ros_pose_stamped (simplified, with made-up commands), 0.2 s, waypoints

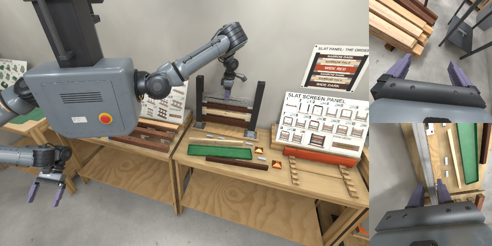R 379 -624 277, 0 0 -100, -93 38 0, 34. L -190 273 131, -78 22 -59, 11 97 22, 94. Base. Camera -662 -333 840, 81 -1 -58, -4 -100 -4
right_pose: {position: {x: 0.3788, y: -0.6242, z: 0.2772}, orientation: {x: 0.557, y: -0.831, z: 0.001, w: 0.002}}
right_gripper: {position: 0.0338}
left_pose: {position: {x: -0.1900, y: 0.2730, z: 0.1313}, orientation: {x: -0.003, y: -0.890, z: -0.125, w: 0.438}}
left_gripper: {position: 0.0940}
base: {forward: 0.0000, left: 0.0000, turn_left: 0.000}

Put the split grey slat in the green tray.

right_pose: {position: {x: 0.3786, y: -0.6240, z: 0.2779}, orientation: {x: 0.557, y: -0.831, z: 0.002, w: 0.002}}
right_gripper: {position: 0.0000}
left_pose: {position: {x: -0.1905, y: 0.2730, z: 0.1314}, orientation: {x: -0.002, y: -0.892, z: -0.126, w: 0.434}}
base: {forward: 0.0002, left: 0.0001, turn_left: 0.000}
